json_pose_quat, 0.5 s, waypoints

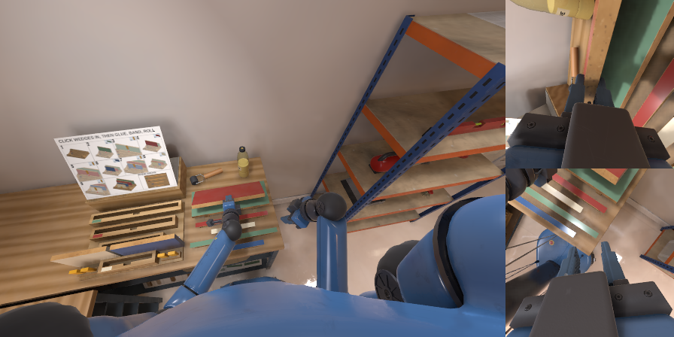R 345 -180 255, 30 30 -90, 71 -71 0, 36. L 514 41 107, 83 4 -55, -55 -2 -83, 19. Base. Camera 102 -11 918, 58 -9 -81, -15 -99 0
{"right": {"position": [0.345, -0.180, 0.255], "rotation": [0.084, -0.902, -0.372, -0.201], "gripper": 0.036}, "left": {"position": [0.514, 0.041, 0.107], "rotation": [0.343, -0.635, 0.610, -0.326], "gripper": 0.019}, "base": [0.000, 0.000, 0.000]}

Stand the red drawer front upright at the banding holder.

{"right": {"position": [0.345, -0.180, 0.254]}, "left": {"position": [0.533, 0.045, 0.144], "rotation": [0.245, -0.677, 0.654, -0.233], "gripper": 0.000}}
